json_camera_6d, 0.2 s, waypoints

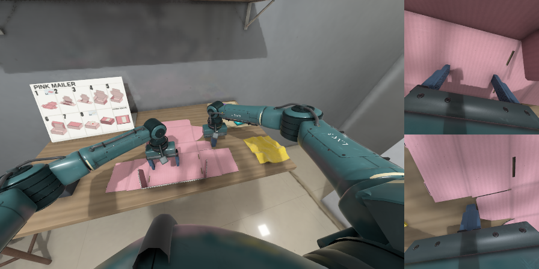R 60 51 709, 1 75 66, -98 12 -13, 0. L -164 137 606, 0 75 66, -98 12 -13, 96. Base. Head -14 41. Camera 516, 0 -75 -66
{"right": {"position": [0.060, 0.051, 0.709], "rotation": [0.176, 0.649, -0.740, -0.984, 0.123, -0.127], "gripper": 0.000}, "left": {"position": [-0.164, 0.137, 0.606], "rotation": [0.176, 0.651, -0.739, -0.984, 0.117, -0.132], "gripper": 0.096}, "base": [0.000, 0.000, 0.000], "head": [-0.249, 0.721]}

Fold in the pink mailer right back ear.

{"right": {"position": [0.051, 0.052, 0.711], "rotation": [0.176, 0.647, -0.742, -0.984, 0.120, -0.129], "gripper": 0.001}, "left": {"position": [-0.165, 0.152, 0.619], "rotation": [0.175, 0.646, -0.743, -0.985, 0.115, -0.132], "gripper": 0.096}, "base": [0.000, 0.000, 0.000], "head": [-0.247, 0.721]}
